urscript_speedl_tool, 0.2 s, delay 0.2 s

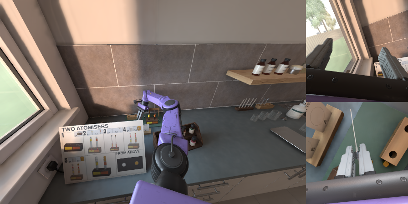R -116 582 654, -34 86 -38, -70 4 72, 13. L -321 55 -150, -29 -23 93, 78 50 37, 94. Base. Head -75 33. Camera 648, 0 54 84, 100 0 0

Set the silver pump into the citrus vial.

speedl(in_tool([-0.005, -0.028, -0.077, -0.13, 0.37, 1.96]), a=5) # right
rq_move(234) # right
speedl(in_tool([0.000, 0.000, 0.000, 0.00, 0.00, 0.00]), a=5) # left
rq_move(0) # left
set_base([0.000, 0.000, 0.00])
set_head([0.00, 0.00])
